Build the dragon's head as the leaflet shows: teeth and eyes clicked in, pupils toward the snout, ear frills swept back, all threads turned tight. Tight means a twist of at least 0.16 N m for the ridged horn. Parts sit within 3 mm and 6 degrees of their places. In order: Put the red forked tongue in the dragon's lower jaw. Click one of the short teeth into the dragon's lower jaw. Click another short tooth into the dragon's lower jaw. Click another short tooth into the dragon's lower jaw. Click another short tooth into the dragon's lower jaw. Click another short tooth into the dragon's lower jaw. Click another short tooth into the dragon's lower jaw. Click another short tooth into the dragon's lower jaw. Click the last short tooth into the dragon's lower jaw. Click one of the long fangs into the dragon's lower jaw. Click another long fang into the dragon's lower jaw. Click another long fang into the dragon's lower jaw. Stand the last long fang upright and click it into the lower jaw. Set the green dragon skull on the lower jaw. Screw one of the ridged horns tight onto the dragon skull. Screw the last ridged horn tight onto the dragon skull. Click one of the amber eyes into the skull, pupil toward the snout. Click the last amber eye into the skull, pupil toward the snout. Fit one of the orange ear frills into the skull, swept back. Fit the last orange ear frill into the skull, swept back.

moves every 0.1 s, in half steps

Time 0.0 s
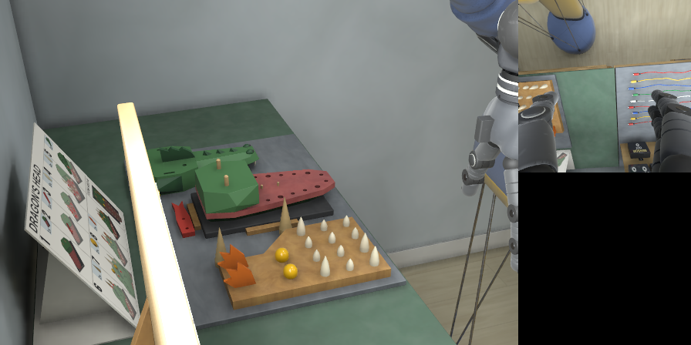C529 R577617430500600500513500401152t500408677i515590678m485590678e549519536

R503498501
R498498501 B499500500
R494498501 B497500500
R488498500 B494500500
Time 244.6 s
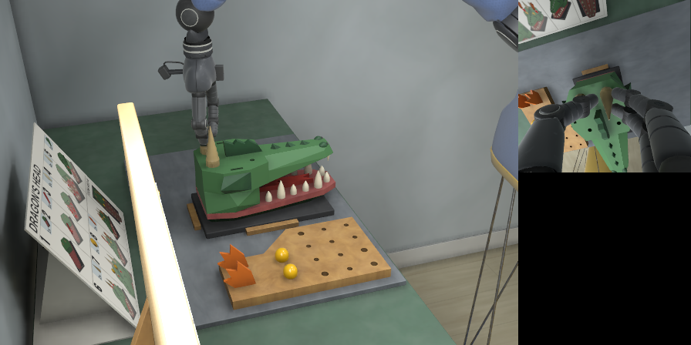C529 R464644562499600500506500600021t500478677i515521678m485521678e545514629

Re490516506
Rt500505500i500496500
Rt500505500i500495500m500499499
Rt500505500
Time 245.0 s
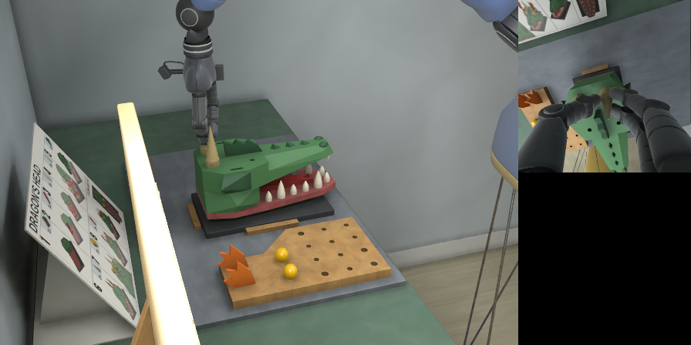C529 R464644562500600500506500600011t500483677i515517678m485517679e545515631

R502496496500504500500t500505500i500495500
R502496496500524500500t500502499i500498499m500496499
R501498497500548500500t500505497i500495498m500492498
R500498500500574500500t500508496i500493497m500490497
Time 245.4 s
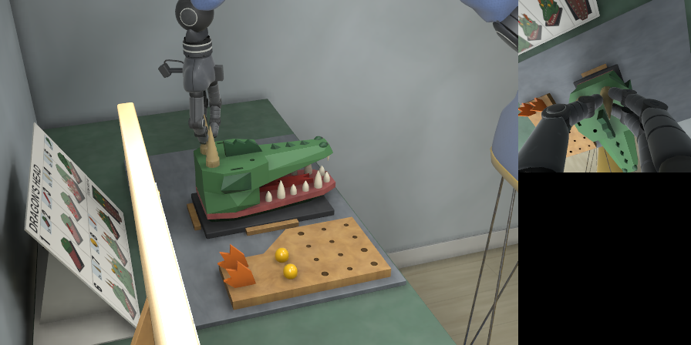C529 R464644562500600500523500597008t500486676i515515678m485517678e544517632

R500498500500594500500t500509495i500492496m500489496
R498498501500604500500t500510495i500491496
R498498501501608502500e479538520
R500496500501606502500t500511496m500490497
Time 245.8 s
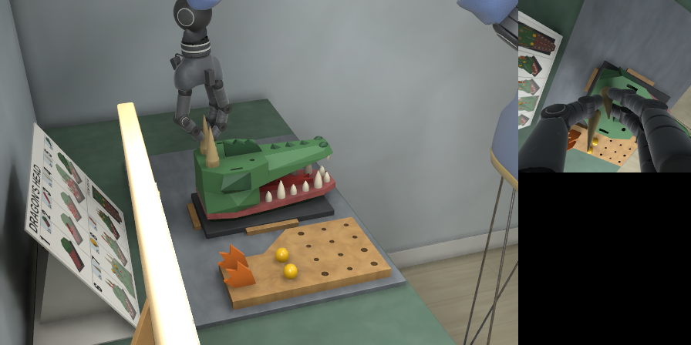C529 R463644563500600500582500557006t500486676i515514677m485515678e540525637

R501496502500604500500
R501496502500602500500e484534516
R503498501501602502500
R504496502501602502500
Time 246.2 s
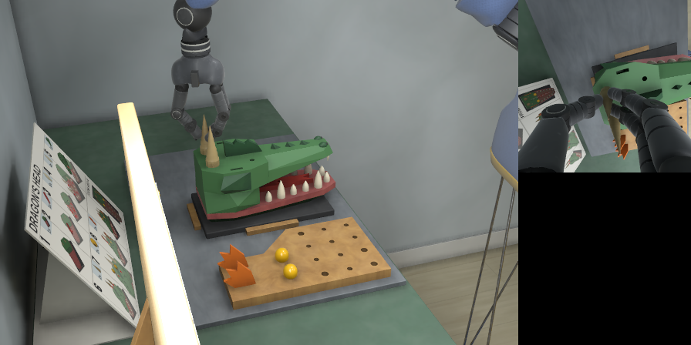C529 R463644564500600500599500485006t500487676i515514677m485515678e537531642

R504496502500602500500e486532515
R505498501500602500500
R505498501500602500500
R507498500500602500500e487530510
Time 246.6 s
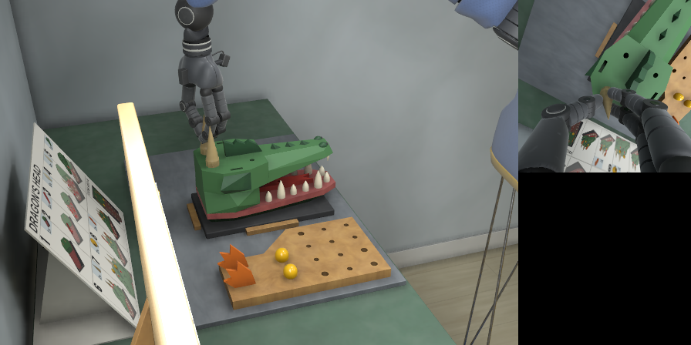C529 R464644564500600500562500422006t500486676i515514677m485515678e535537646

R506496499501600502500
R506498499503598501500
R506498499500598500500e487528505
R506498499500598500500
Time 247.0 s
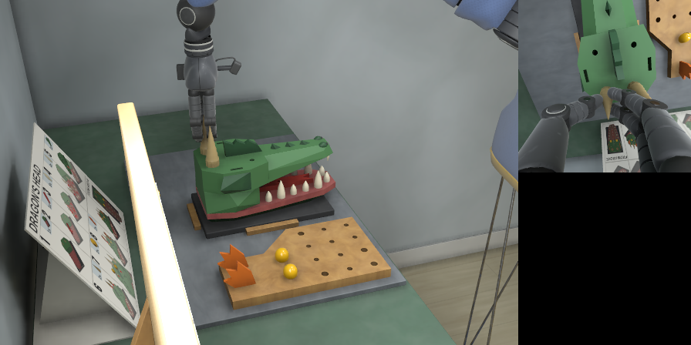C529 R465644565500600500494500400006t500486676i515514677m485515678e533542648

R506498499500596500500
R507498496500592500500e491520501
R507498496500590500500e497504495
R506496494500590500500e497504495
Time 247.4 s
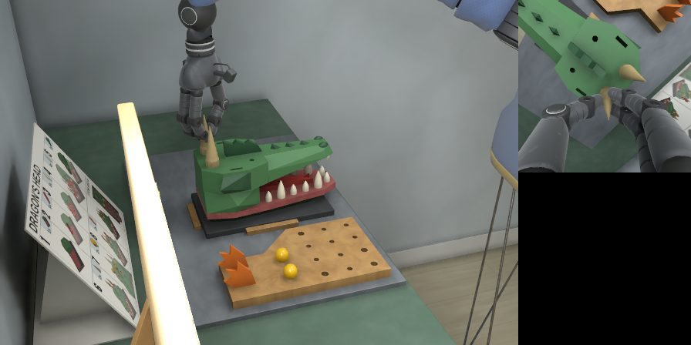C529 R465644564500600500432500427006t500487676i515514677m485515678e532545649

R506496494500590500500e499494491
R504498495500586500500e505476485
R504498495500576500500e512460481
R504496495500558500500e511462479
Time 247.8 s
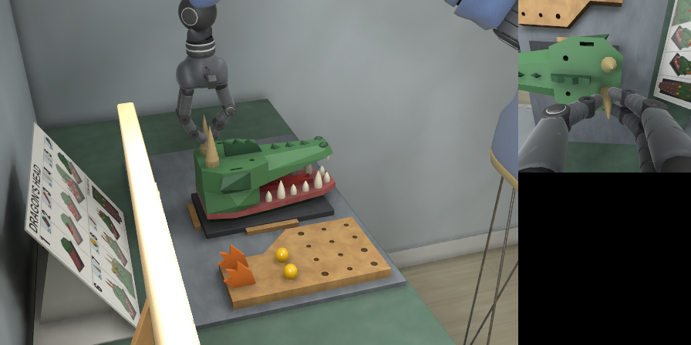C529 R466644564500600500402500480006t500487676i515514677m485515678e534539647

R505496497500530500500
R503498498
hold
hold
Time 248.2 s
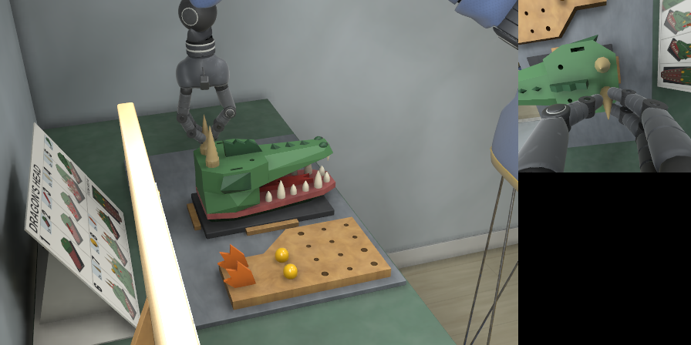C529 R466644564500600500400500493006t500487676i515514677m485515678e535537646

hold
Rt500506497i500495498m500494498
R502496499500496500500t500501500i500499500m500499500
R500496500500484500500t500499500i500501500m500501500
R500496500500466500500t500497500i500503500m500503500e501492490
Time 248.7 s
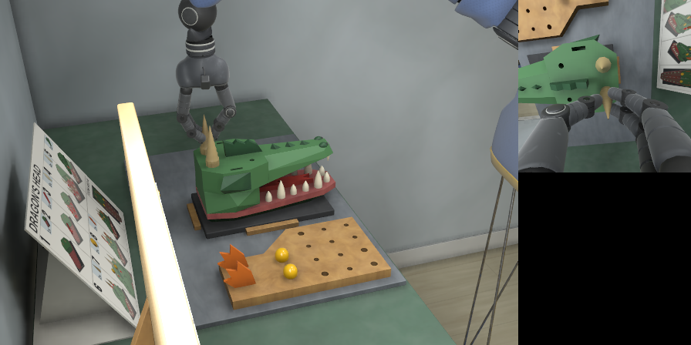C529 R466644564500600500401500488008t500485677i515515678m485516678e535537646

R501496502500436500500t500497500i500504500m500504500
R501496502500412500500t500493500i500507500m500507500
R501496502500402500500t500492500i500507500m500505500e510476485
R501496502500402500500t500495500i500504500m500503500
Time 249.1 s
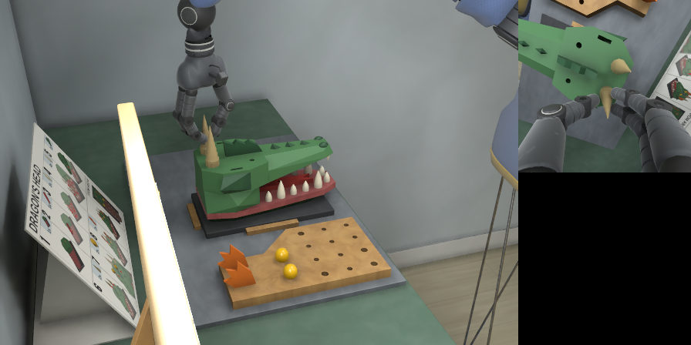C529 R465644564500600500423500436020t500478677i515521678m485521678e537532644

R502496499500414500500
R502498499500434500500
R500510500501464502500e498498489
R502520499501488502500
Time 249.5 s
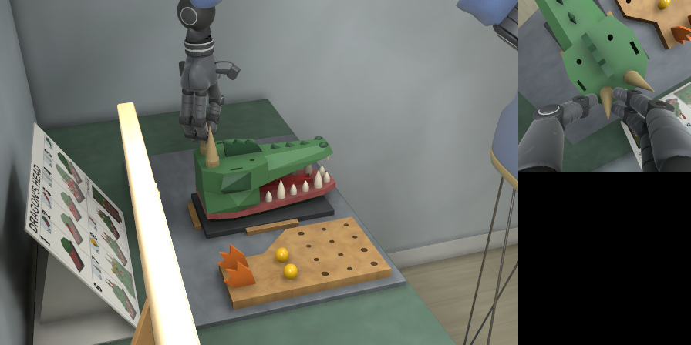C529 R465645565500600500462500407023t500476677i515522678m485522678e539528642

R502516499
hold
R503496498
R505496497500500500500
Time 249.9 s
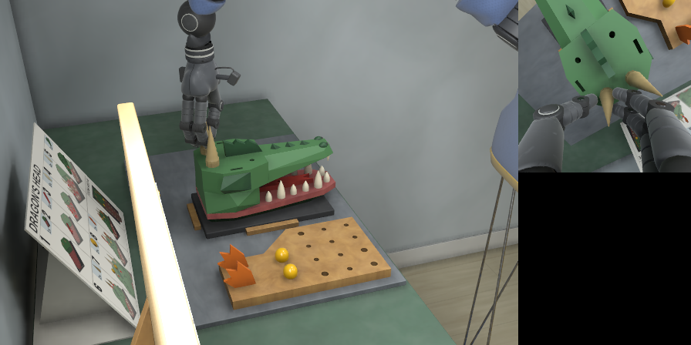C529 R465648565500600500463500407023t500476677i515522678m485522678e538529642

R503496498t500505500i500497500m500496500
Ri500496500m500495500
R502496496t500505500i500496500m500495500
Rt500505500i500496500m500499500
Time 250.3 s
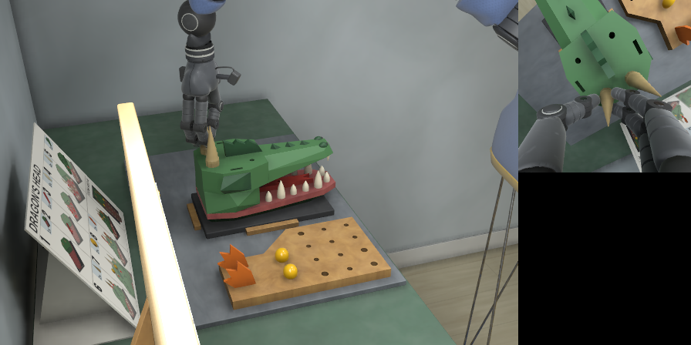C529 R465647564500600500463500407016t500481677i515519678m485519679e538529642

R503496498t500505500i500496500
Rt500500499i500496500
R503496498500504500500t500505498i500497499m500495498
R503496498500520500500t500513494i500491496m500487495
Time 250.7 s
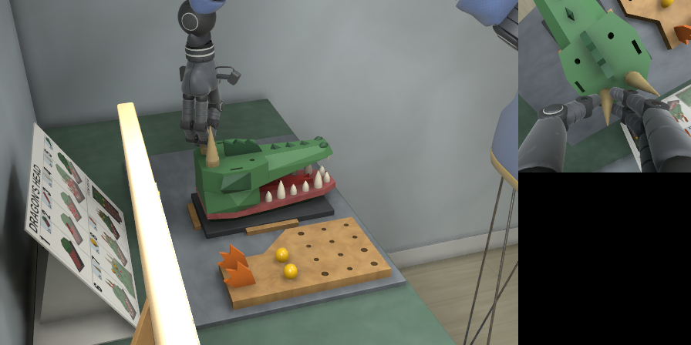C529 R465647564500600500460500408013t500482677i515517678m485519678e538529642

R503498498500538500500t500518492i500489495m500485494
R503498498500548500500t500517493m500488496e490518506
R504496495500552500500i500489496m500488496
R504496495500552500500t500518492i500487495m500486495
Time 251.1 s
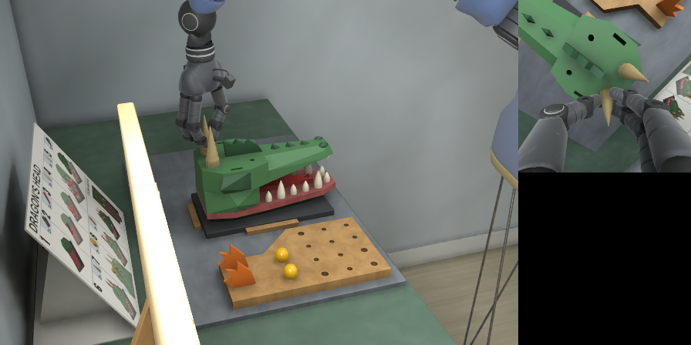C529 R465647564500600500431500428011t500484676i515517678m485517678e537532644

R505496497500550500500t500519492i500486495m500485495
R505496497500550500500t500521490i500485494m500483494e491516501
R504496495500550500500t500522489i500483493m500483493
R504496495500550500500m500482493
